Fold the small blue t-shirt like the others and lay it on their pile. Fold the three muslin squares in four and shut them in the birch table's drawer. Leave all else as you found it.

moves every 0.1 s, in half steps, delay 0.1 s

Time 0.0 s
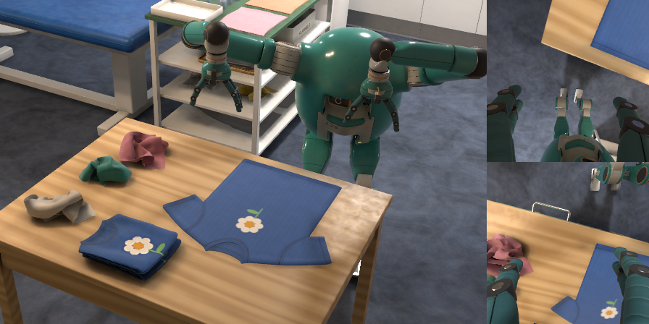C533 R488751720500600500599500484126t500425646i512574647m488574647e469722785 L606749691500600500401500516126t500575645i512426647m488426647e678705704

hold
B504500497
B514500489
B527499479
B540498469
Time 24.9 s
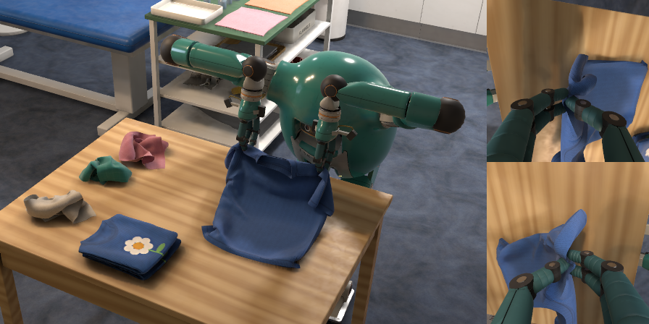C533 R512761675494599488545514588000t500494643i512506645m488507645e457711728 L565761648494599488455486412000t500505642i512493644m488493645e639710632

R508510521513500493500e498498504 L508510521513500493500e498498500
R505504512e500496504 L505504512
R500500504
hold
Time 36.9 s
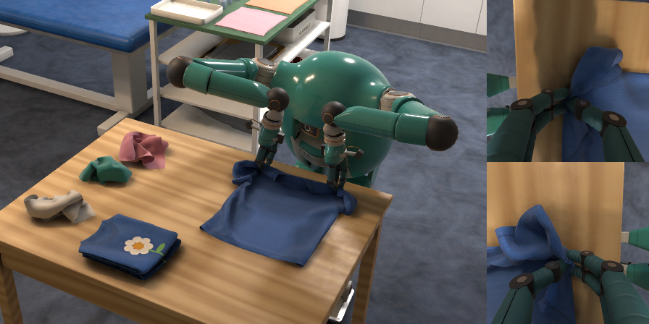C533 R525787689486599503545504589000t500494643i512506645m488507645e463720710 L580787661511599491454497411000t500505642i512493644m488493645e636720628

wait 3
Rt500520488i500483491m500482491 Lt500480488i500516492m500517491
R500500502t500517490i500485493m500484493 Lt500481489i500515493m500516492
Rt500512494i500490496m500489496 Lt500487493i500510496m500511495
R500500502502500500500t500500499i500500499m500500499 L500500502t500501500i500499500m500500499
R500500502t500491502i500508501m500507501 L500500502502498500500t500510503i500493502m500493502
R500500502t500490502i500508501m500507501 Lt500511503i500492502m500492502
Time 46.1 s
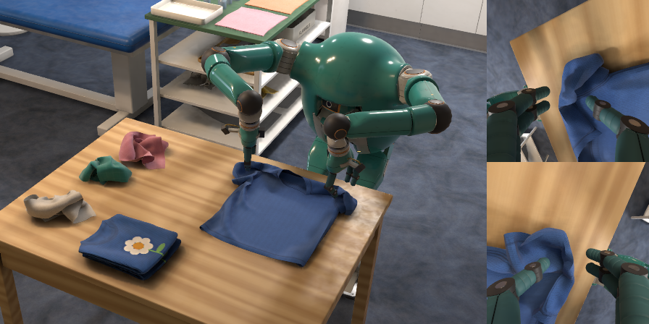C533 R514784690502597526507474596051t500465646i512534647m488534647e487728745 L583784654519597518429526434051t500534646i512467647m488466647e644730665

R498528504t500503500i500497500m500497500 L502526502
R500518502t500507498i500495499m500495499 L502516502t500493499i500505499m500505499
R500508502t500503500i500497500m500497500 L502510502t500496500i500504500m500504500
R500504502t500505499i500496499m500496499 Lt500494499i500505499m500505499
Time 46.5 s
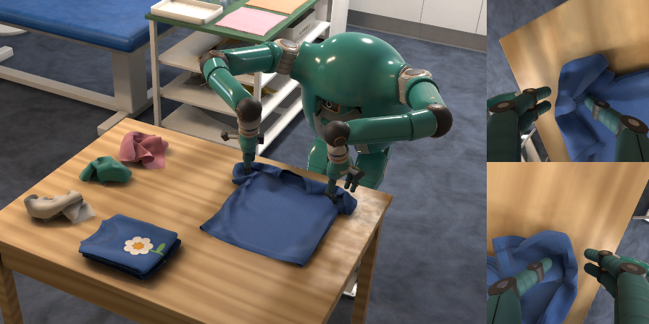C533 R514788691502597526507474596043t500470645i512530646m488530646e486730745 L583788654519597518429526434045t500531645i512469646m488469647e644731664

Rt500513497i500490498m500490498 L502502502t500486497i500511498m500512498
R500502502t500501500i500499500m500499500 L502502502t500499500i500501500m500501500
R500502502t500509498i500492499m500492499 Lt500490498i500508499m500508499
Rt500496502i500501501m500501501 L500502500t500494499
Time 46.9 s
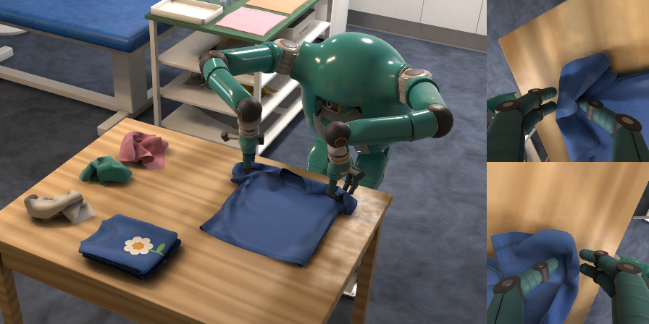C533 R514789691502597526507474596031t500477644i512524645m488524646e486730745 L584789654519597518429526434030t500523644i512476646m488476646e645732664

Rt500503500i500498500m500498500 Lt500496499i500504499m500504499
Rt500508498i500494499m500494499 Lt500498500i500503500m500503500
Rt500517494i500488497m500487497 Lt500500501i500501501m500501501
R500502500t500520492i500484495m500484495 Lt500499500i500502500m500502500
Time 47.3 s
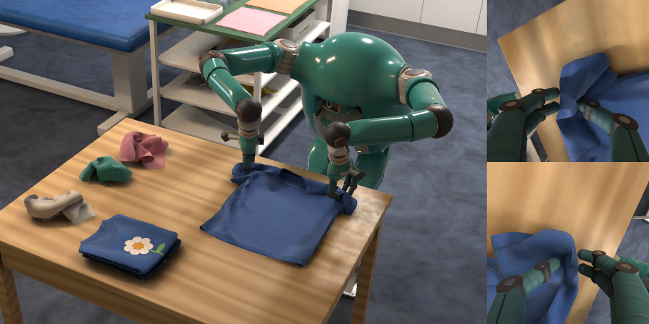C533 R514789691502597526507474596014t500486642i512518644m488517645e486731745 L584789654519597518429526434019t500518643i512481645m488481645e645732664

R500502502t500518493i500484495m500484495 L500502502t500492497i500507498m500507498
R500502502t500510497i500490497m500490497 Lt500484494i500513496m500513496
Rt500504500i500495500m500494499 L502502500t500478489i500518493m500519493
R500502500 Lt500482491i500516494m500516494
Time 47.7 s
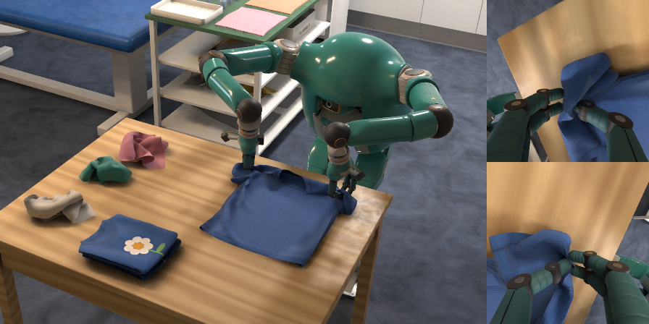C533 R514789692502597526507474596000t500496639i512509643m488509643e486731745 L584789655519597518429526434000t500505639i512492642m488491643e645732664

Ri500494499m500494499 Lt500487494i500512496m500513495
Rt500506498i500493498m500492498 L500502502i500512496
R500502502t500513494i500487495m500486495 Lt500485492i500514494m500514494
Ri500488495 Lt500484491i500515493m500516493
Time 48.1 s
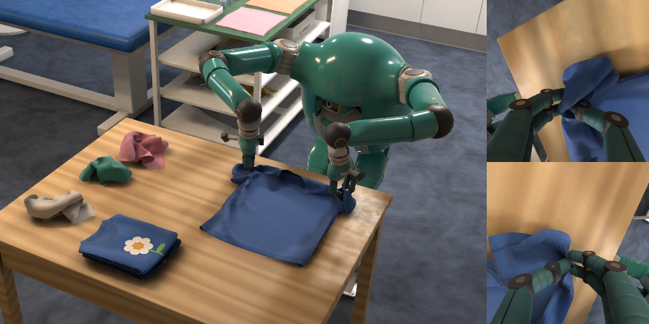C533 R514789692502597526507474596000t500496641i512508644m488509645e486731745 L584789655519597518429526434000t500504640i512492643m488492643e645732664

Rt500511495i500490496m500488495 Lt500485492i500514494m500515494
Rt500513494i500488495m500487494 Lt500484491m500515493
Rt500517490i500484492m500482491 Lt500483491i500516493m500516493
Rt500518489i500483492m500481491 Lt500482490m500517492
Rt500519488i500482491 L500502500i500517492
Rm500480490 Lt500481489m500518491
hold
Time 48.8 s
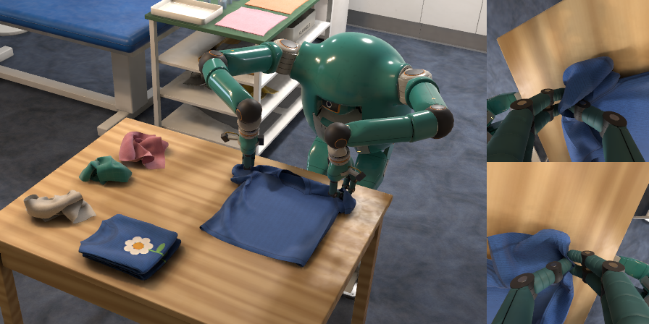C533 R514790692502597526507474596000t500497641i512507645m488509645e486731746 L584790655519597518429526434000t500504641i512492644m488492645e645732664

Li500518491
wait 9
R502490500494500501500 L502488500496500504500
R502478502486500501500 L502476502491500511500
R500464504476500502500 L504462502483500517500
R500456504470500503500 L506456501480500522500
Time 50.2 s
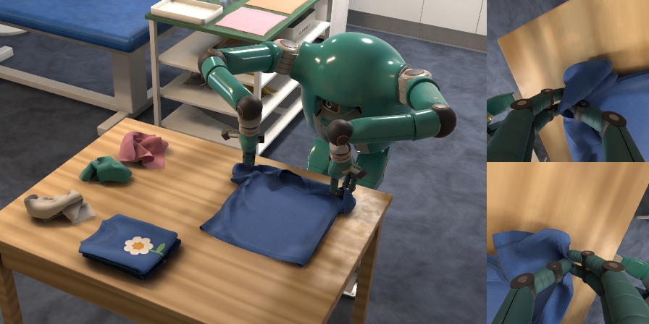C533 R514788692501598521507479597000t500497641i512507645m488509645e484729748 L584787655515598515428521433000t500504641i512492644m488492645e648731664

R500456504468500501500 L508458501478500524500
R500464504468500501500 L508466503478500524500
R500476504468500503500 L506474501478500524500
R501484506468500503500i500482491 L504482504478500524500
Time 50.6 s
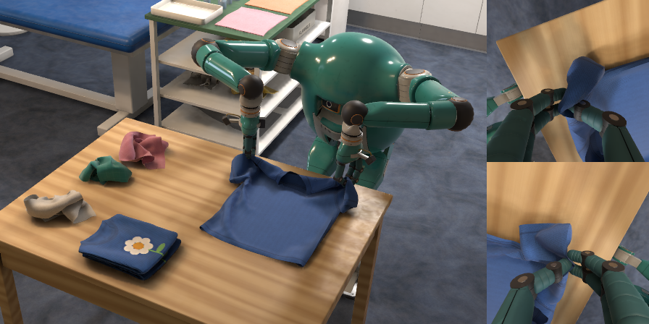C533 R514778692500600495507505600000t500497641i512507645m488509645e477725760 L586778655496600496427495432000t500504641i512492644m488492645e663726667

R503488506468500501500 L506488503480500524500
R503490506466500501500 L508490505480502526500
R503492508466498501500t500520488 L509492507478502526500
R503494510468498503500 L509494507478502524500e558494521
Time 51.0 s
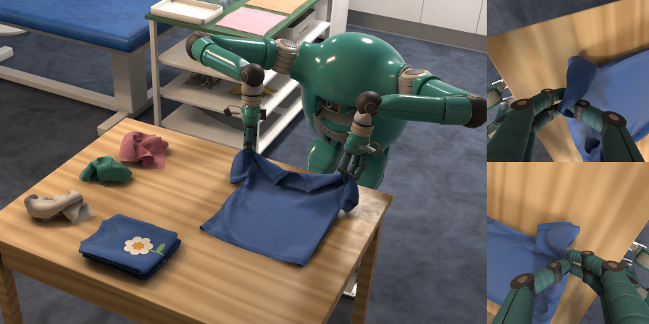C533 R514776693498595470507530595000t500497641i512507645m488508645e472725772 L586775655478596480430470435000t500504641i512493644m488492645e675726670

R505494512468500503500e486500549 L507494507478502524500
R505496510466500501500e486500553 L507496509478502526500
R505498512466500501500 L509498511478502526500
R505500512468500501500 L509498509480502524500
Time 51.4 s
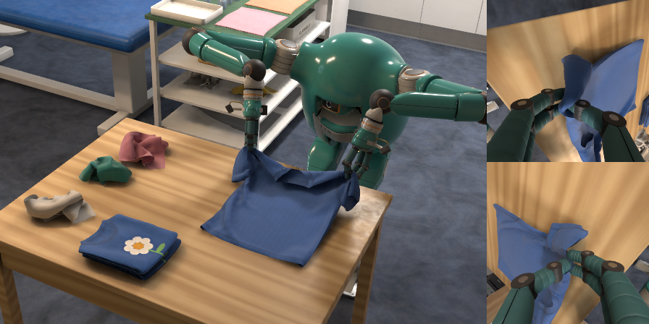C533 R515774694496585448506553585000t500497641i512507645m488509645e469725783 L588774657461585465436447443000t500504641i512493644m488492645e687726675

R505500510474500502500 L507500507484500519500
R503500508482500502500 L504500506487500515500
R502500504490500501500 L502502504
hold
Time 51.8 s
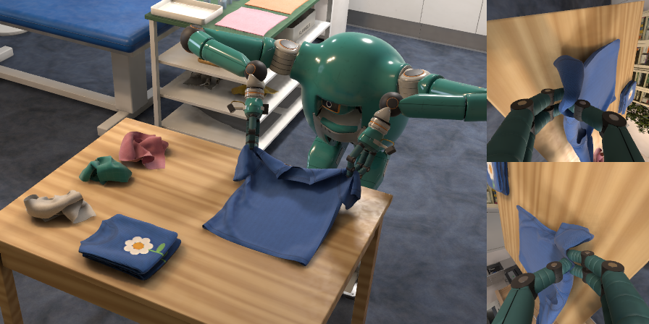C533 R516774696495575434505566575000t500497641i512507645m488509645e468727788 L589774658451575456444434450000t500504641i512493644m488492645e692727678

hold
L500500500
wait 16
R498500500
R496504502500496500500 L504504500498504502500
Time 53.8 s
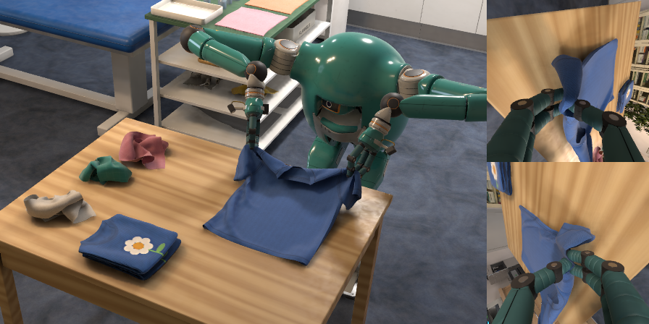C533 R516774696495574433505567574000t500497641i512507645m488509645e468727788 L589774658450575456444434451000t500504641i512493644m488492645e692727678

R494506504498494500500 L508506499498508502500
R495508506498492498500 L508508499498510502500
R497510506498492498500 L506510501500510502500
R497510506500492500500 L506512501500508500500
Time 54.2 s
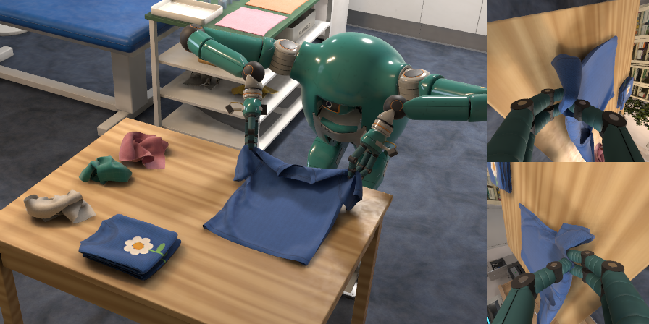C533 R515775697499574432502568574000t500497641i512507645m488509645e467728792 L590775658447573458442432455000t500504641i512493644m488492645e696727680

R499510506500490500500 L506510501500508500500
R499510506498492500500 L506508501498508502500
R499510506500496500500 L506510503
R501510506 L504510504500502500500
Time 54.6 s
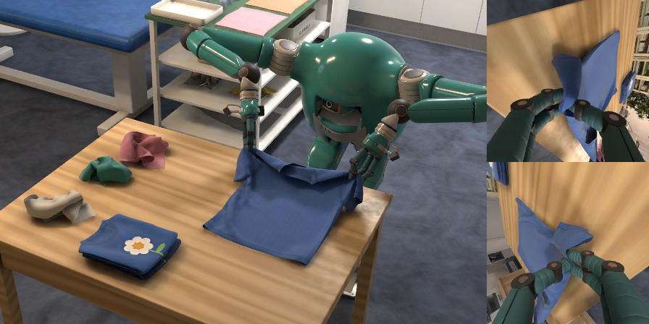C533 R515777698502573432498568573000t500497641i512507645m488509645e467728795 L591777658444573461440432458000t500504641i512493644m488492645e698728682

R502510504500498500500 L502510504502502498500
R503510506500498500500 L502510504
R503508506502498500500 L503510506500502500500
R503508506 L504508506500502500500
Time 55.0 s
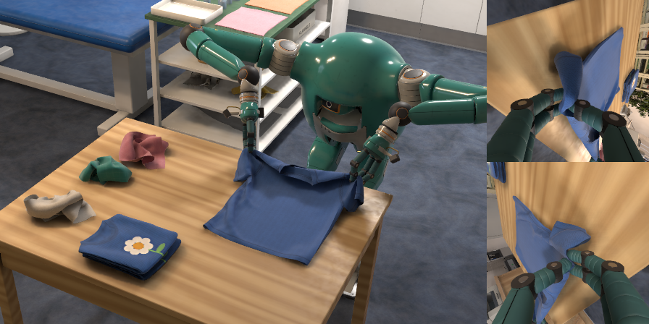C533 R515780699503574433496568574000t500497641i512507645m488509645e467729796 L592780660444574462439432459000t500504641i512493644m488492645e699728682

R503510506500498500500 L504508504
R503510508500498500500 L502510504500502498500
R503510508 L503510506
R503508506 L503508506502502500500
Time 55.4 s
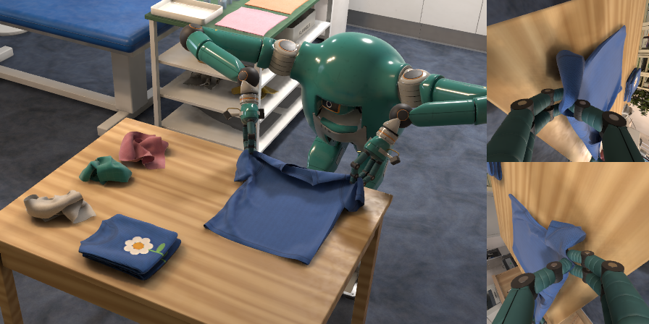C533 R516782701504574433495567574000t500497641i512507645m488509645e467729797 L592782661444574463438433460000t500504641i512493644m488492645e699729682

R503508506502498500500 L503508506
R503506506
hold
hold
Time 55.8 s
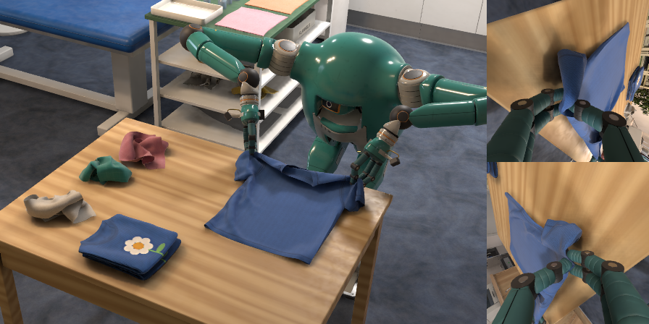C533 R516783702505575434495566575000t500497641i512507645m488509645e467730797 L593783662444574464438433459000t500504641i512493644m488492645e700729683

hold
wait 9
L502502500
R498500500498500500500 L504502498
R496502502 L504502498
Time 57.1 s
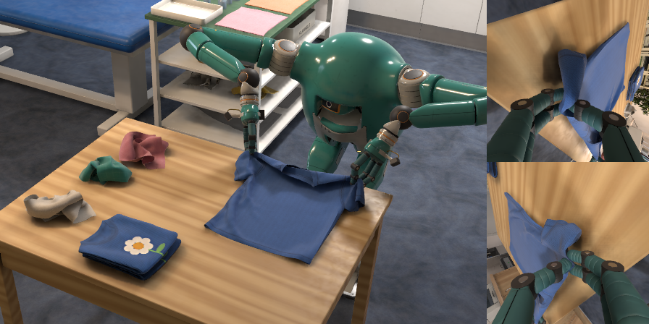C533 R516783702505574433495567574000t500497641i512507645m488509645e467730797 L593783661444574464438433459000t500504641i512493644m488492645e700729683

R494502504 L506500497498500500500
R494502503 L506502497
R494500503498500500500 L506502497
R494500503 L506502496
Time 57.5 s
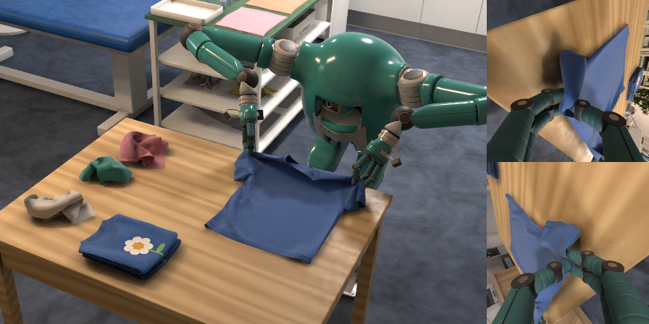C533 R515784702505574433495567574000t500497641i512507645m488509645e467730799 L594784661444574463438433460000t500504641i512493644m488492645e701729684

R494500504498500498500 L508500495
R494502503 L506500497500500502500
R494502503 L504500498
hold
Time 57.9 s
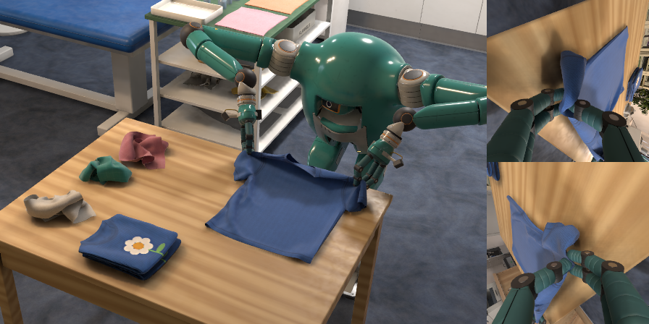C533 R514784703505573432495568573000t500497641i512507645m488509645e467730801 L595784660443573463438432460000t500504641i512493644m488492645e702729685

L502502500
hold
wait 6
R500502500
R498504500 L502504500
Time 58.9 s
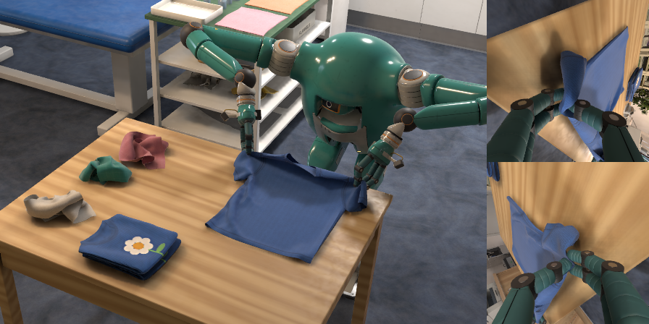C533 R514784703505573432495568573000t500497641i512507645m488509645e467730801 L595784660443573463439432460000t500504641i512493644m488492645e702729685

R498508500500498502500 L502508498498502500500
R498510502 L502510498
R498510502500498500500 L502510498500502500500
R498510502500498500500 L502510500
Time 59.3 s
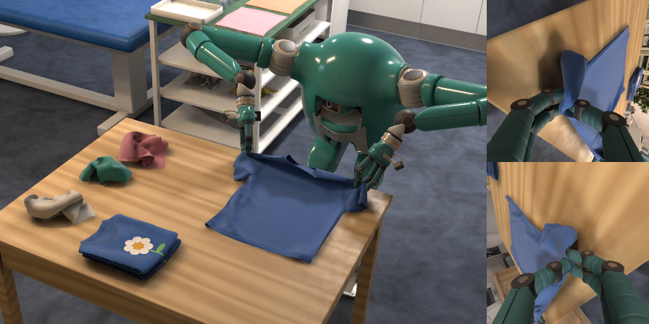C533 R514785703505573432494568573000t500497641i512507645m488509645e467730801 L595785660443573463438432461000t500504641i512493644m488492645e703729685

R496510500498498500500 L502510500500502500500
R498510502498498500500 L502510500500504500500
R498510502500498500500 L502508498
L502506500
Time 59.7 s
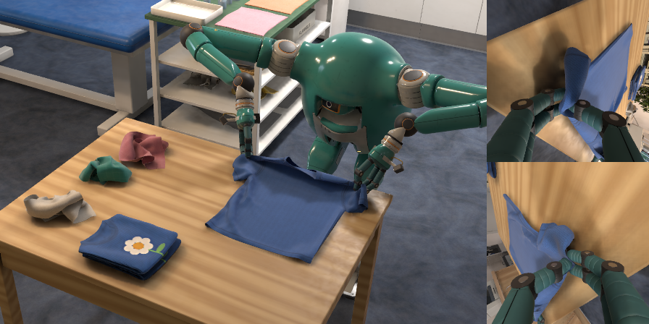C533 R514788704507573432493569572000t500497641i512507645m488509645e466731802 L596788660442573465437432462000t500504641i512493644m488492645e703730685

R498502500 L502502500m500518491
hold
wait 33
R498502502 L502500500
R496502502502500500500 L504502500
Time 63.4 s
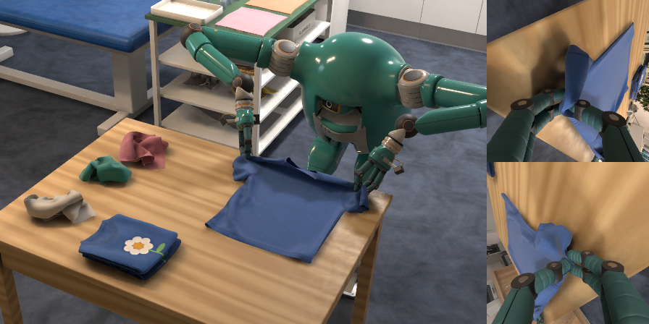C533 R513788703507573432492569572000t500497641i512507645m488509645e466731802 L596788660442573465437432462000t500504641i512493644m488492645e703730685

R496502504m500480490 L504502500
R496502504502500500500 L506502499
R496502504 L506502499502500498500
R496502504502500500500 L506502499
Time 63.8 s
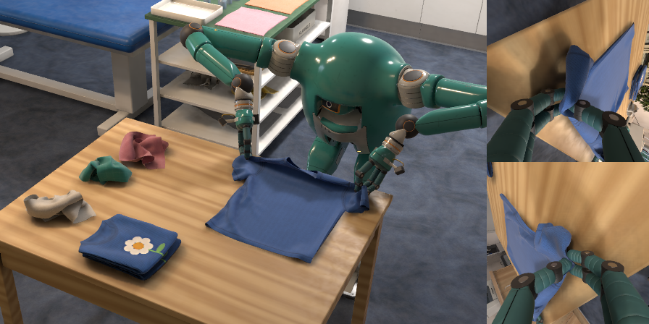C533 R513789704507574433492568573000t500497641i512507645m488509645e466731803 L597789660442573465437432462000t500504641i512493644m488492645e704730686

R494502504 L506502497
R494502504504500502500 L508502497
R495502506i500482490 L508502499
R496502504 L506502499m500518491
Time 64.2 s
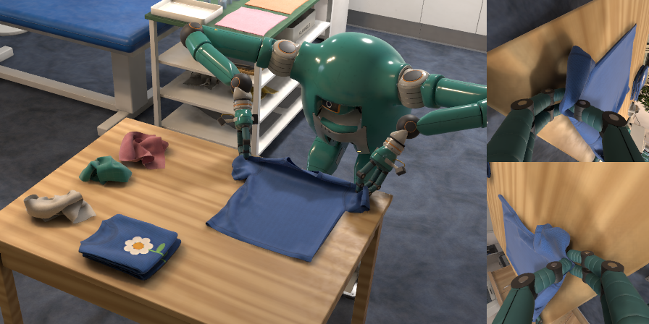C533 R512789705507575434492566574000t500497641i512507645m488508645e467731803 L598789660442574465437432462000t500504641i512493644m488492645e704730686

R496502504502500500500 L506502499
R496502504 L506502497
hold
hold
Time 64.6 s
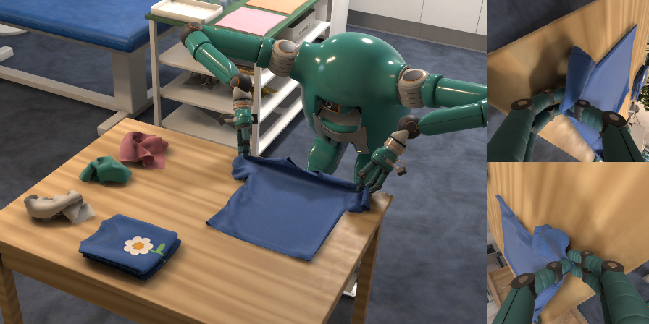C533 R512789705507575435492566575000t500497641i512507645m488508645e467730804 L598789660442574465437432462000t500504641i512493644m488493645e704730687

hold
hold
hold
L504502498500500498500
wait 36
R498500500500504500500 L502500500502496498500
R500500500502510500500 L500500500502490498500
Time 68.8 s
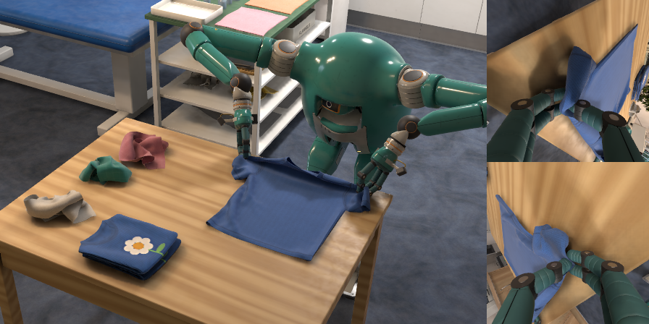C533 R512789705507575435492566575000t500497641i512507645m488508645e467731803 L598789660443574465436433462000t500504641i512493644m488493645e704730686

R502500498502516500500 L498500502502482498500
R506500497502522500500e499496470 L496500502502478498500
R506498497502526502500 L496498502502476498500
R506498496504526502500 L496498502502474496500
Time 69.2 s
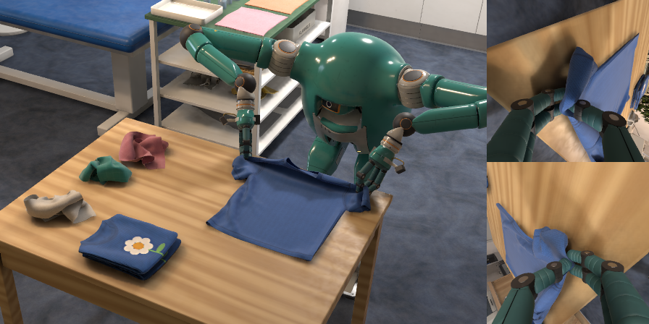C533 R513789705499576435502565576000t500497641i512507645m488508645e466730797 L597789660448576460441434453000t500504641i512493644m488493645e700731682

R506498496504526500500e498514454 L494498503502474496500e464500473
R504500496502528500500e498534452 L494498503502474496500
R504500498502528500500 L496500502504474496500
R502500500504526500500 L498500500504476498500
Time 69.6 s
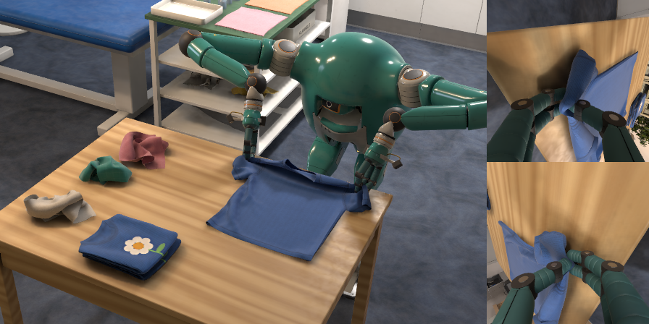C533 R513789704486577438517563575000t500497641i512507645m488509645e466735787 L596789661459577452449437441000t500504641i512493644m488493645e692731677

R502498498504524500500 L498500500504476498500
R502500498504526498500 L498500500504474498500
R502500498504526498500 L498500498504474498500
R500500498504526498500 L500500498504474498500
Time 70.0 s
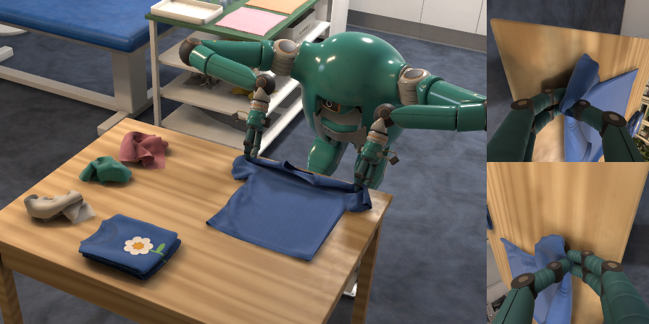C533 R514789704476579444532561572000t500497641i512507645m488509645e468737778 L596789661469580448460439431000t500504641i512493644m488493645e685732672

R500500498506524497500 L500500500504474498500
R500500498506524499500 L498500500504474498500
R500500498504526500500 L498500500504474496500
R500500498504526498500 L500500500504476496500
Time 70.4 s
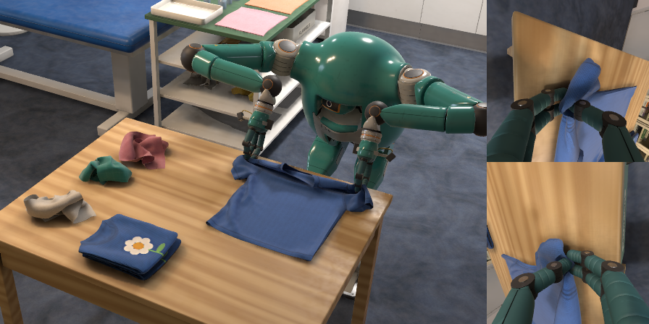C533 R514789704468581452546558567000t500497641i512507645m488509645e470738770 L596789661481582446474442423000t500504641i512493644m488492645e677733669

R500500500504522498500 L500500498504480498500
R500500500504516500500 L500498498504484500500
R500500500502508500500 L500500500502490500500
R498500500
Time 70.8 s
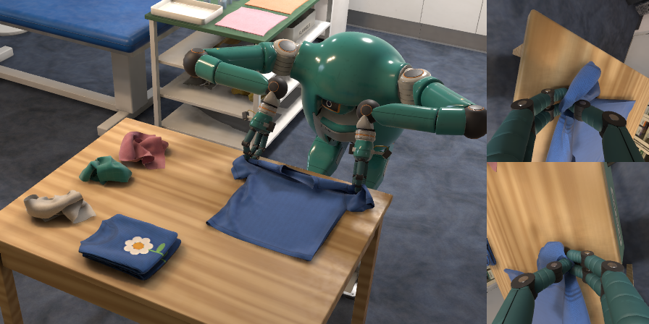C533 R514789703462583459556556561000t500497641i512507645m488509645e472739765 L596789661489583446484445418000t500504641i512493644m488492645e672734667

R498500500500502500500
hold
L502500498
hold
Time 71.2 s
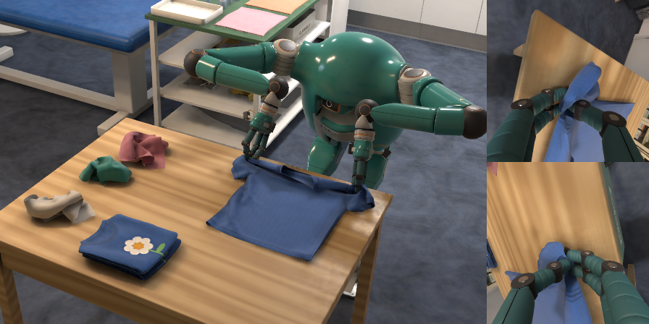C533 R514789703462583459557556560000t500497641i512507645m488509645e472739765 L596789661490583446485445418000t500504641i512493644m488492645e672734667

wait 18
Lt500480488
hold
hold
hold
Li500518491
hold
hold
hold
hold
hold
hold
hold
hold
hold
hold
hold
hold
hold
hold
hold
hold
hold
Le500524496
Le502544496
Le501564494
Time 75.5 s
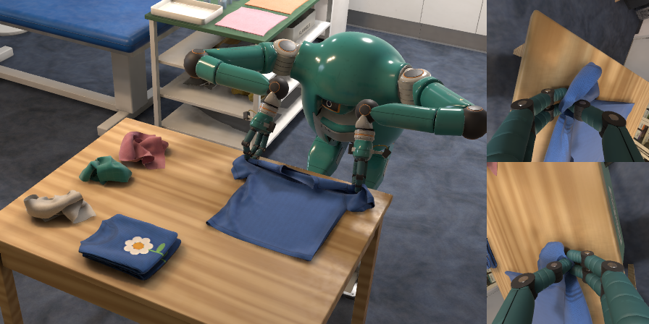C533 R514789703462583459557556560000t500497641i512507645m488509645e472739765 L596789661490583446485445418000t500504642i512493644m488492645e672738666

Le498560496
Le496552498
L500500500e494556499
Le490562501
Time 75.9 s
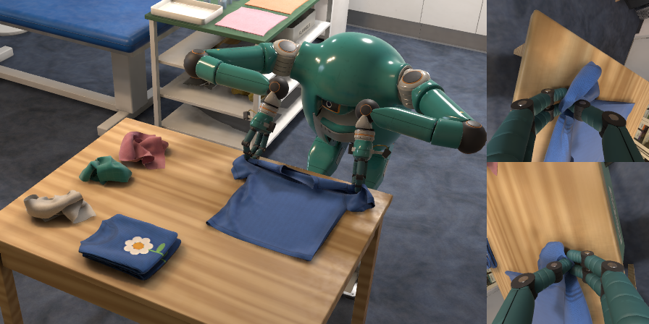C533 R514789703462583459557556560000t500497641i512507645m488509645e472739765 L596789661490583446485445418000t500504642i512493644m488492645e671750666

Le492562501
Le490562503
Le486562505
Le490544505
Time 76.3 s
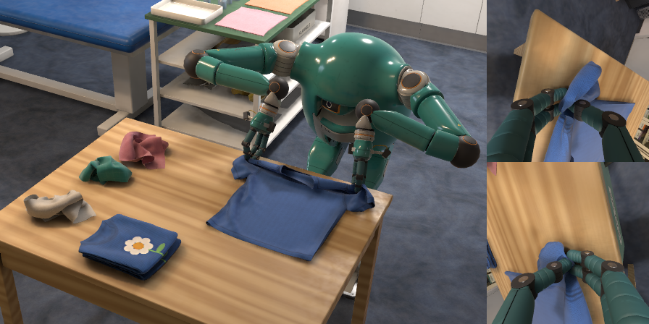C533 R514789703462583459557556561000t500497641i512507645m488509645e472739765 L596789661489584446484445418000t500504642i512493644m488492645e668763666

Re500528498
Re498550498 L502500498
Re498558498
Re500558498
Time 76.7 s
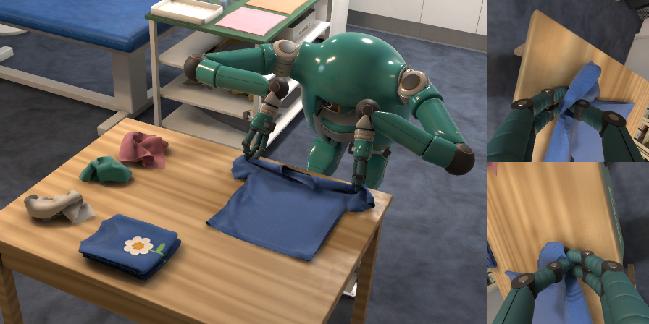C533 R514789703462583459557556561000t500497641i512507645m488509645e472747764 L596789661490583446485445418000t500504642i512493644m488492645e668765667

Re504560496
Re506560496
Re509560493
R500502500500496500500e508548499 L500500498500504500500
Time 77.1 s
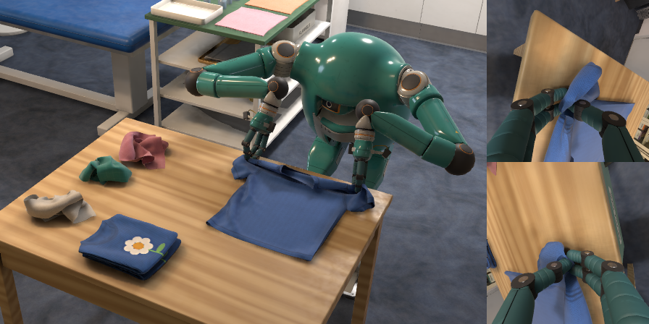C533 R514789703462583459557556561000t500497641i512507645m488509645e474759763 L596789661490583446485445418000t500504642i512493644m488492645e668765667

R500500500498490500500e499522510 L502500498498510500500e512508505
R498500502496482502500 L502500500496518502500
R496500502496474502500 L502500500496526502500
R496500502496470502500 L502498498494530503500
